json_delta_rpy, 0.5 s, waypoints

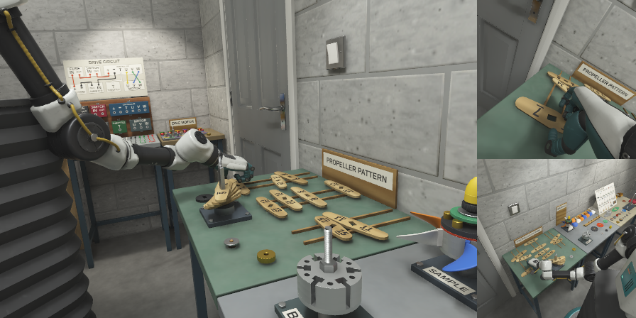R 578 -277 11, 29 2 -96, 77 -59 23, 30, tips 16 16 107, 16 78 107, 6 44 74, -10 40 66, -21 40 59. Base. Camera -228 -810 322, 82 53 -22, 53 -84 -7

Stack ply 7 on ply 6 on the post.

{"arm": {"position": {"x": -1.2, "y": -0.2, "z": -13.0}, "rotation": {"roll": 0.0, "pitch": -0.1, "yaw": 0.0}, "thumb": {"thumb_x": -0.1, "thumb_y": 0.0, "thumb_z": -0.1}, "index": {"index_x": -0.1, "index_y": 0.0, "index_z": -0.1}, "middle": {"middle_x": 0.0, "middle_y": 0.0, "middle_z": -0.1}, "ring": {"ring_x": -0.1, "ring_y": 0.0, "ring_z": 0.1}, "little": {"little_x": 0.2, "little_y": 0.3, "little_z": -0.6}}, "base": {"forward": -0.1, "left": 0.1, "turn_left": 0.0}}
